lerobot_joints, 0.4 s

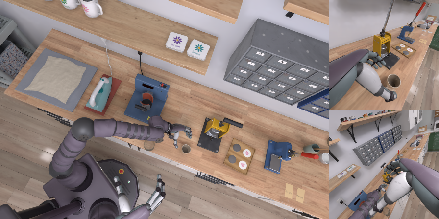R joints -60 -24 9 98 -55 82 112, 352 -117 655, 53 63 -57, 77 -64 1, 114, tips 15 -24 137, 21 109 141, 4 109 141, -13 110 136, -28 111 118. L joints -21 39 6 93 -5 10 35, 674 -112 152, -7 -65 -76, -100 5 5, 88, tips 15 9 140, 21 -94 141, 4 -94 141, -12 -94 136, -27 -97 121. Torso joints 550. Camera 380 -127 1302, 28 20 -94, 76 -64 9
{"right_j1.pos": -60.2, "right_j2.pos": -23.9, "right_j3.pos": 8.6, "right_j4.pos": 98.0, "right_j5.pos": -54.7, "right_j6.pos": 81.7, "right_j7.pos": 111.8, "right_grip.pos": 100, "right_thumb_x.pos": 15.1, "right_thumb_y.pos": -24.4, "right_thumb_z.pos": 137.4, "right_index_x.pos": 21.1, "right_index_y.pos": 109.2, "right_index_z.pos": 140.6, "right_middle_x.pos": 3.9, "right_middle_y.pos": 109.5, "right_middle_z.pos": 140.5, "right_ring_x.pos": -12.6, "right_ring_y.pos": 110.0, "right_ring_z.pos": 135.9, "right_little_x.pos": -28.1, "right_little_y.pos": 111.1, "right_little_z.pos": 118.2, "left_j1.pos": -21.1, "left_j2.pos": 38.5, "left_j3.pos": 5.6, "left_j4.pos": 93.1, "left_j5.pos": -5.4, "left_j6.pos": 10.0, "left_j7.pos": 35.1, "left_grip.pos": 77, "left_thumb_x.pos": 14.9, "left_thumb_y.pos": 9.2, "left_thumb_z.pos": 139.6, "left_index_x.pos": 21.0, "left_index_y.pos": -93.5, "left_index_z.pos": 140.7, "left_middle_x.pos": 4.1, "left_middle_y.pos": -93.7, "left_middle_z.pos": 140.5, "left_ring_x.pos": -12.4, "left_ring_y.pos": -94.2, "left_ring_z.pos": 135.9, "left_little_x.pos": -27.4, "left_little_y.pos": -96.6, "left_little_z.pos": 120.9, "t1.pos": 550.0}

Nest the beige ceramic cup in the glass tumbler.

{"right_j1.pos": -60.2, "right_j2.pos": -24.0, "right_j3.pos": 8.7, "right_j4.pos": 98.1, "right_j5.pos": -54.7, "right_j6.pos": 81.7, "right_j7.pos": 111.8, "right_grip.pos": 100, "right_thumb_x.pos": 15.1, "right_thumb_y.pos": -24.4, "right_thumb_z.pos": 137.4, "right_index_x.pos": 21.1, "right_index_y.pos": 109.2, "right_index_z.pos": 140.6, "right_middle_x.pos": 3.9, "right_middle_y.pos": 109.5, "right_middle_z.pos": 140.5, "right_ring_x.pos": -12.6, "right_ring_y.pos": 110.0, "right_ring_z.pos": 135.9, "right_little_x.pos": -28.1, "right_little_y.pos": 111.1, "right_little_z.pos": 118.2, "left_j1.pos": -18.6, "left_j2.pos": 44.7, "left_j3.pos": 8.3, "left_j4.pos": 89.2, "left_j5.pos": -6.8, "left_j6.pos": 9.5, "left_j7.pos": 32.6, "left_grip.pos": 77, "left_thumb_x.pos": 15.0, "left_thumb_y.pos": 9.5, "left_thumb_z.pos": 139.6, "left_index_x.pos": 21.0, "left_index_y.pos": -93.7, "left_index_z.pos": 140.7, "left_middle_x.pos": 4.1, "left_middle_y.pos": -93.8, "left_middle_z.pos": 140.5, "left_ring_x.pos": -12.5, "left_ring_y.pos": -94.3, "left_ring_z.pos": 136.0, "left_little_x.pos": -27.2, "left_little_y.pos": -96.8, "left_little_z.pos": 121.0, "t1.pos": 550.1}
